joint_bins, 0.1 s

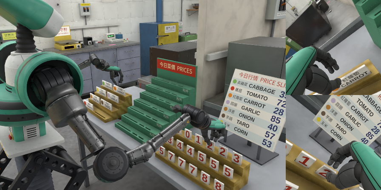R joints 13 43 8 95 44 -58 -2, 554 -441 142, 20 0 -98, 98 -1 20, 15, tips 15 33 124, 24 62 125, 6 62 125, -10 40 66, -22 39 60. L joints 35 43 -18 96 35 -65 19, 615 320 207, 21 0 -98, -98 1 -21, 18, tips 15 -30 124, 24 -63 125, 7 -63 125, -10 -40 66, -21 -39 60. Torso joints 284. Base. Camera -191 -930 662, 59 73 -35, 77 -64 -3

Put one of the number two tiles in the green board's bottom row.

128 127 128 127 128 130 127 16 128 128 128 128 127 128 128 127 128 128 128 128 128 128 128 128 128 128 128 128 128 128 47 128 128 128 128 128 128 128 128 128 128 128 128 128 128 128 128 128 128 128
